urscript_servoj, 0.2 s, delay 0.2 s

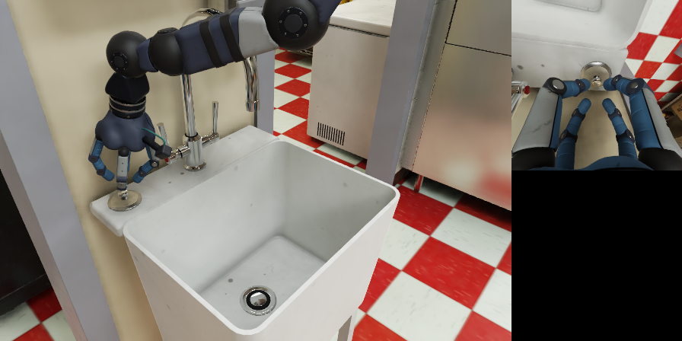R joints -41 23 60 4 -68 -24, 375 310 927, 21 15 -97, 45 86 23, 33, tips 0 -25 147, 25 0 146, 0 25 146, -25 0 146. Torso joints 610. Base. Camera -285 503 1364, 65 -52 -56, -63 -78 -1
servoj([-0.7135, 0.3938, 1.0493, 0.0672, -1.1816, -0.4256])
rq_move(198)
set_thumb([0.000, -0.025, 0.147])
set_index([0.025, 0.000, 0.146])
set_middle([0.000, 0.025, 0.146])
set_ring([-0.025, 0.000, 0.146])
set_torso([0.610])
set_base([0.000, 0.000, 0.0000])

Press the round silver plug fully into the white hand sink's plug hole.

servoj([-0.7086, 0.4297, 0.9552, 0.0467, -1.1257, -0.3916])
rq_move(197)
set_index([0.025, 0.000, 0.147])
set_ring([-0.025, 0.000, 0.147])
